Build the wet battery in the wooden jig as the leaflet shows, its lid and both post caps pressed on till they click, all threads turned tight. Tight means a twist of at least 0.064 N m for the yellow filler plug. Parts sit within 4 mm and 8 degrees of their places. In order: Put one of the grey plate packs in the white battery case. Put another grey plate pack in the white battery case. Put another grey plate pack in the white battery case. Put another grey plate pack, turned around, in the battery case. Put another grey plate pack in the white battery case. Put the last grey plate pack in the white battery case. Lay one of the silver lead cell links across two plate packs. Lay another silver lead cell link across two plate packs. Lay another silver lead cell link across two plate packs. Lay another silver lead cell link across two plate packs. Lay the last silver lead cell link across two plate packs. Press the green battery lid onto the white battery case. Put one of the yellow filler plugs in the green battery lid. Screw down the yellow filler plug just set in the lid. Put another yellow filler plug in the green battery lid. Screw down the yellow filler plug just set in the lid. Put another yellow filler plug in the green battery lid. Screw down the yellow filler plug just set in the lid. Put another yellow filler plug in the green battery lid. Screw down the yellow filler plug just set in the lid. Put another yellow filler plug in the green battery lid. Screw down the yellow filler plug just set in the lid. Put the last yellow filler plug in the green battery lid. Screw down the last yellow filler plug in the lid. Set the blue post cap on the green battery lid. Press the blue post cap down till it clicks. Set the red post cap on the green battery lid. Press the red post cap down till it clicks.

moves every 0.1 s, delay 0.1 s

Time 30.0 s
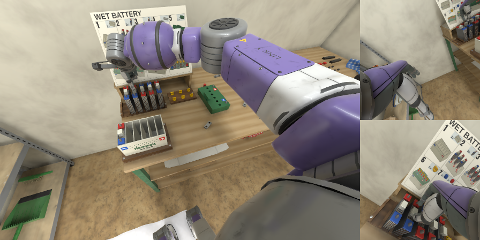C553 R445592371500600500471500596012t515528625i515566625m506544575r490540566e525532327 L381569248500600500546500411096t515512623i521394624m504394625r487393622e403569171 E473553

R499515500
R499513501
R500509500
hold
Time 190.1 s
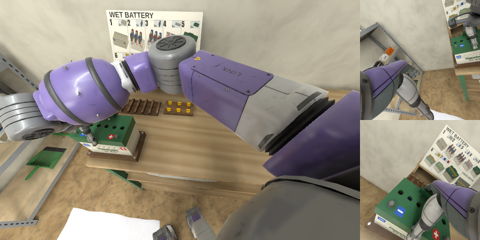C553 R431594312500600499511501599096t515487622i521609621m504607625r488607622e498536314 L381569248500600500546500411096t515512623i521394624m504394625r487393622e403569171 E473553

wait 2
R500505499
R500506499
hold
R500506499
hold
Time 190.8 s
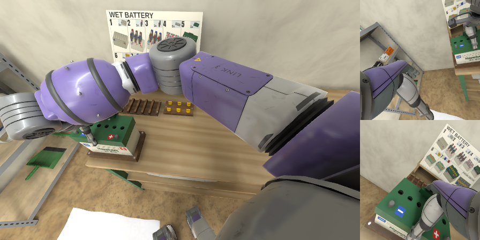C553 R431594312500600498511502599096t514488622i521609621m504607625r488607622e499537314 L381569248500600500546500411096t515512623i521394624m504394625r487393622e403569171 E473553

R500506499t498515503i500489504m501486502r500490502
hold
hold
R500504499
R500499500500500500500t499517503i500491503m500489501r500492502
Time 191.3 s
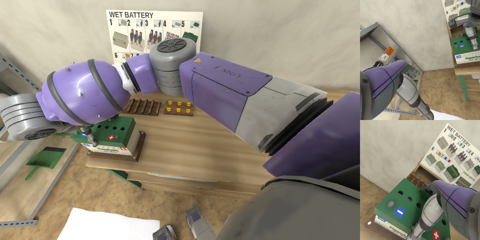C553 R431595312500600499511501599096t514485622i521608622m504606626r488605622e499537314 L381569248500600500546500411096t515512623i521394624m504394625r487393622e403569171 E473553

R500499500500500500500
R500499499502500500500
R500497499
R500495499
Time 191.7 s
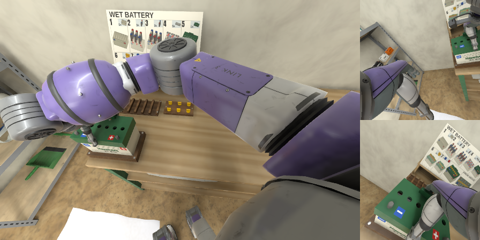C553 R432595312500600499511501599096t515486622i521608622m504606626r488606622e499537314 L381569248500600500546500411096t515512623i521394624m504394625r487393622e403569171 E473553

R500495500
hold
hold
hold
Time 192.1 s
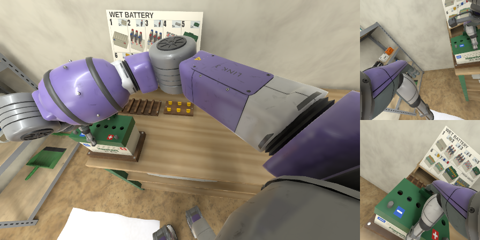C553 R432593312500600500511500599096t516486622i521609622m504606626r487606622e499536314 L381569248500600500546500411096t515512623i521394624m504394625r487393622e403569171 E473553

hold
hold
Rt496516503m501488501r501492502
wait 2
R500500500500499500500
R500500500500498500500
R500501500500498500500
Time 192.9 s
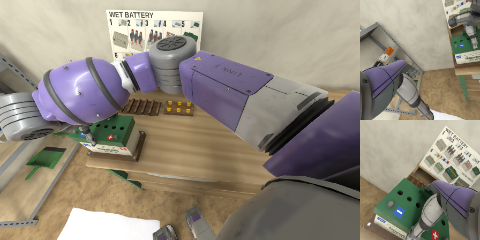C553 R432593312500600500510500599096t515485622i521609622m504606626r488605622e499536314 L381569248500600500546500411096t515512623i521394624m504394625r487393622e403569171 E473553

R500503500
R500505500500499500500
R500504500
hold
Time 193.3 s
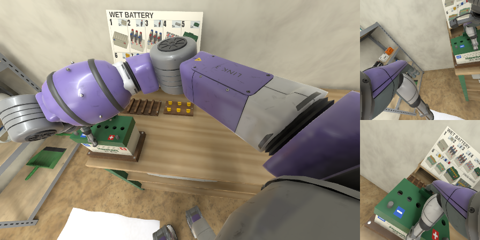C553 R432594312500600500508500600096t515485622i521609622m504606626r488605622e499537314 L381569248500600500546500411096t515512623i521394624m504394625r487393622e403569171 E473553

Rt495517503r501493502
hold
hold
R500504500
R500506500
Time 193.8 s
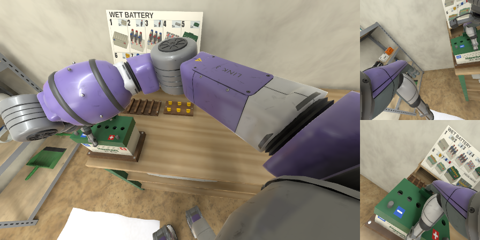C553 R432595312500600499508501600096t515485622i521609622m504606626r488605622e499537314 L381569248500600500546500411096t515512623i521394624m504394625r487393622e403569171 E473553

R501509500
R501511500
R501513500t501523504i500490503m500492501r500498500
R500514500
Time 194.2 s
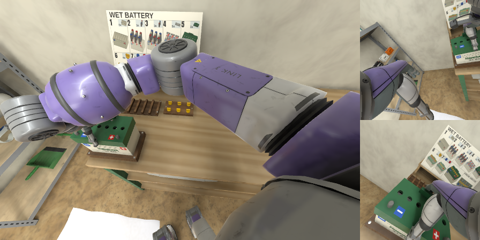C553 R431595312499600499508501600096t515485622i521609622m504606626r488606622e499538314 L381569248500600500546500411096t515512623i521394624m504394625r487393622e403569172 E473553

R500514500
hold
hold
R499501501500500500500t500513503i500493503m500495501r500498501
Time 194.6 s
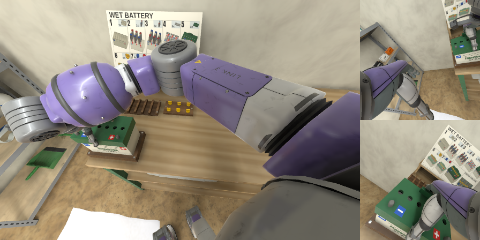C553 R431596312499600499508501600096t516487622i521610621m504607625r488607621e499538314 L380569248500600500546500411096t515512623i521394624m504394625r487393622e403569172 E473553

Rt500502500i500499500m500499500r500499500
Rt500499500i500501500m500501500r500501500
R499502501t500499500i500501499m500501499r500502499
Rt501499500i500502498m500502498r500503498
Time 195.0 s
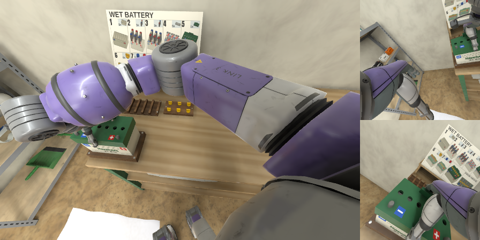C553 R431595312499600499508501600096t515484621i521612620m503608625r487608621e500538314 L381569248500600500546500411096t515512623i521394624m504394625r487393622e403569171 E473553

Rt501500500i500502498m500503498r500503498
Rt501496498i500509494m500507496r500507496
Rt501488493i500513492m500510494r500508495
Rt505489492i500510494m501507495r500507495
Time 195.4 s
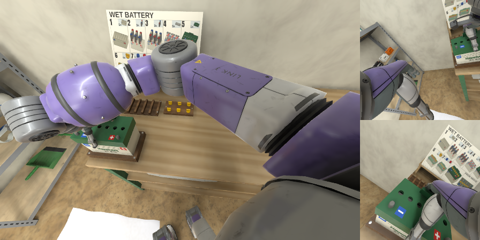C553 R431596312499600499508501600096t515481620i521617616m503613622r487613618e499538314 L381569248500600500546500411096t515512623i521394624m504394625r487393622e403569171 E473553

Rt499496496i500504498r500504497
Rt498502500i500498501
Rt497504502i500496503
Ri500496503
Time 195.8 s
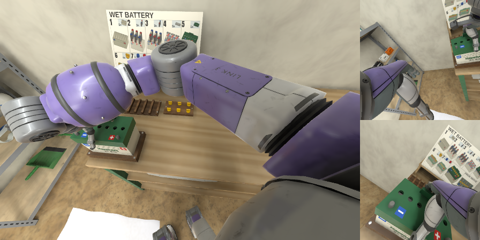C553 R431596312499600500508501600096t515474615i521623613m504618618r487619614e499538314 L381569248500600500546500411096t515512623i521394624m504394625r487393622e403569171 E473553

Ri500496503
hold
hold
R500501500
R501503500500500499500
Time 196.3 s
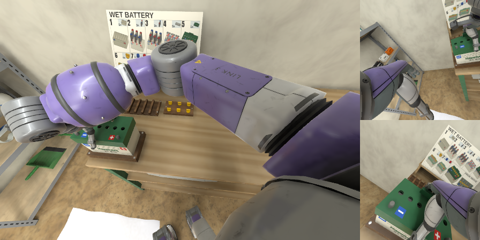C553 R431596312499600500508501600096t515476616i521618616m504618618r487619614e499538314 L381569248500600500546500411096t515512623i521394624m504394625r487393622e403569171 E473553

R502499499
R501484499501500499500
R500470500
R500465500
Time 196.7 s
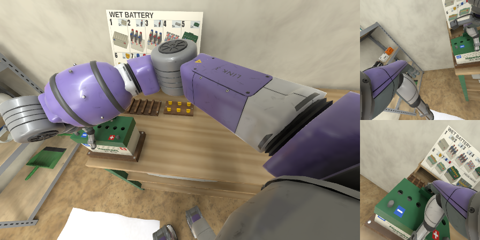C553 R432593312500600500508500600096t515476616i521618616m504618618r487619614e499537314 L381569248500600500546500411096t515512623i521394624m504394625r487393622e403569171 E473553

R500469500e501481502
R500478500
R500488500
hold
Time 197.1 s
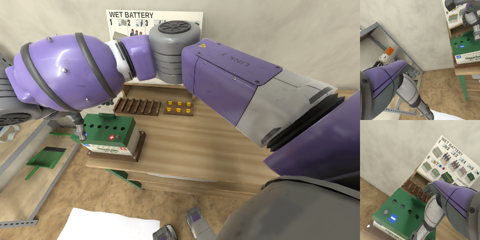C553 R432581312500600501508499600096t515476616i521618616m504618618r487619614e499530315 L381569248500600500546500411096t515512623i521394624m504394625r487393622e403569171 E473553

hold
hold
Ri500499501
R500500500t500502502i499497503m499487502r500495502
Rt502505504i497493505m500453496r500468504
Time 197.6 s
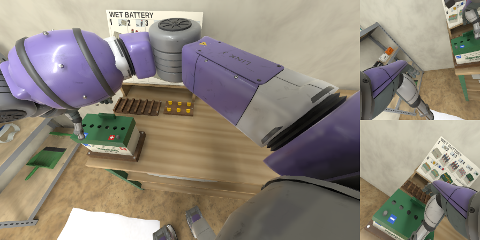C553 R432580312500600500508499600096t515476616i521618617m504618618r487619614e499529315 L381569248500600500546500411096t515512623i521394624m504394625r487393622e403569171 E473553

Rt501509506i495490506m501435476r501431484
Rt500510505i496490504m502443456r502431459
Ri498493503r504457450
Ri499497501m501491483r502487470
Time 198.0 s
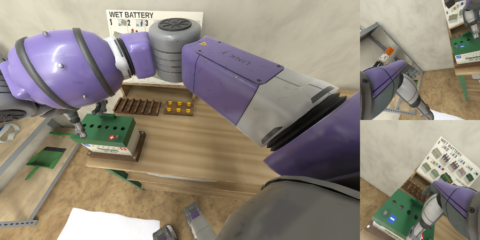C553 R432580312500600500508500600077t516485622i516607623m506548587r489545589e499529315 L381569248500600500546500411096t515512623i521394624m504394625r487393622e403569171 E473553

Rm500498493
Rr500500495
hold
B500503500
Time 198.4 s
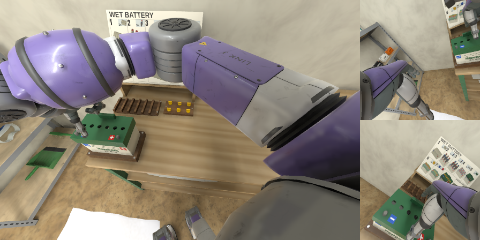C553 R432580312500600500508500600070t515488623i515602625m506544575r490540568e499529315 L381569248500600500546500411096t515512623i521394624m504394625r487393622e403569171 E473553

B500507499
B500511498
B501515498
B501518498
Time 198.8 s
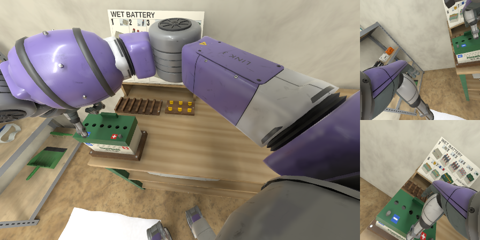C553 R432580312500600500508500600070t515488623i515602625m506544574r490540566e500529315 L381569248500600500546500411096t515512623i521394624m504394625r487393622e404569172 E473553

B501522498
B501526497
B501528496
B501530496
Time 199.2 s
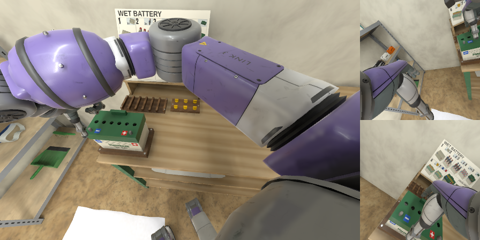C553 R432580312500600500508500600070t515488623i515602625m506544574r490540566e500529315 L381569248500600500546500411096t515512623i521394624m504394625r487393622e404569172 E473553

B501533496
B501535496
B501537496
B501538495
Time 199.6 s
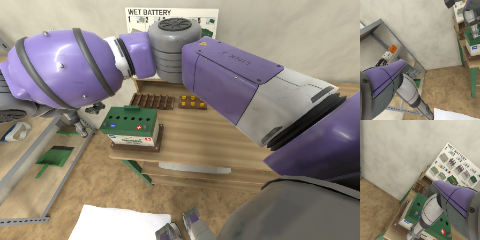C553 R432580312500600500508500600070t515488623i515602625m506544574r490540566e501529316 L381569248500600500546500411096t515512623i521394624m504394625r487393622e405569172 E473553

B502538495
B502539495
B502540495
B501538495
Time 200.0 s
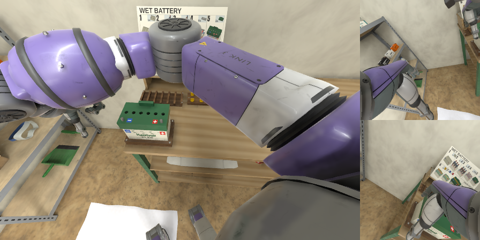C553 R432580312500600500508500600070t515488623i515602625m506544574r490540566e501529315 L381569248500600500546500411096t515512623i521394624m504394625r487393622e405569172 E473553

B501537496
B501536496
B501535496
B501533496
